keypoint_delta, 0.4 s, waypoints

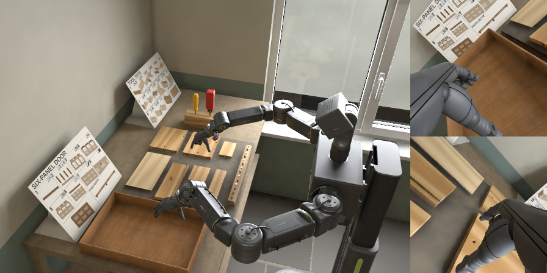R -5 1238 1614, 0 100 1, -96 -1 28, 54, tips 12 -6 105, 13 85 105, 5 36 62, -8 34 56, -18 33 50. L -116 1178 1113, -1 100 1, 96 1 -27, 81, tips 12 10 103, 18 -89 104, 4 -90 106, -10 -90 103, -24 -88 86. Base. Camera 2134, 1 58 81, 100 -2 0

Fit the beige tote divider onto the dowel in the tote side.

R642494602496501502505501499t500500500i500500500m500500500r500500500l500500500 L500500500t500500500i500500500m500500500r500500500l500500500 B500500500
